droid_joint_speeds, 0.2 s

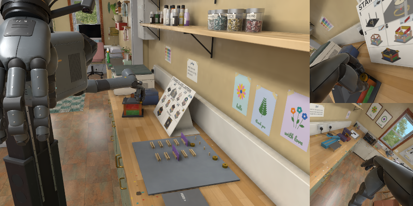R joints 62 114 -43 97 -100 91 -117, 478 -501 530, -1 0 -100, 50 -87 -1, 96, tips 17 -13 122, 29 106 123, 6 107 125, -18 107 121. L joints -35 21 48 99 18 -60 38, 109 741 123, 0 0 -100, -15 -99 -1, 30, tips 17 -22 124, 25 -68 125, 6 -68 125, -13 -40 66. Torso joints 848. Base. Camera 740 -762 660, -31 89 -32, 94 33 0

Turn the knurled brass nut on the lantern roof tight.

[-0.01, 0.03, -0.01, 0.00, 0.02, -0.02, -0.01, 0.00, 0.000, 0.000, 0.000, 0.000, 0.000, 0.000, 0.000, 0.000, 0.000, 0.000, 0.000, 0.000, -0.01, -0.01, 0.00, 0.02, 0.00, 0.00, 0.00, 0.73, 0.001, -0.010, -0.001, 0.000, 0.000, 0.000, 0.000, 0.000, 0.000, 0.000, 0.000, 0.000, 0.000, 0.000, 0.000, 0.00]
